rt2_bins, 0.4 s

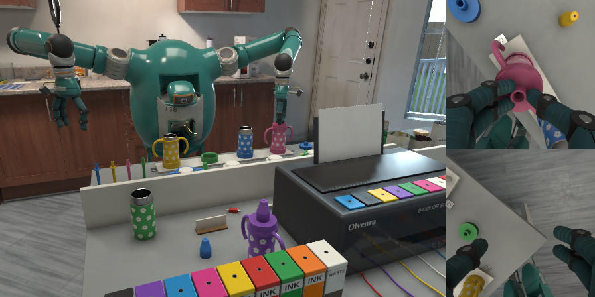R 358 -396 221, 0 0 -100, -72 -70 0, 73, tips 0 -46 146, 12 45 147, -12 45 146. L 304 381 152, 1 0 -100, 82 -57 1, 11, tips 0 15 145, 12 -13 146, -12 -14 146. Base. Camera 1417 -265 491, -88 31 -35, 33 94 0

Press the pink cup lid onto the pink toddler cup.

0 128 128 128 128 128 128 106 128 128 128 128 128 128 128 128 128 140 152 139 128 128 126 204 128 135 128 128 121 128 128 120 128 128 128 128
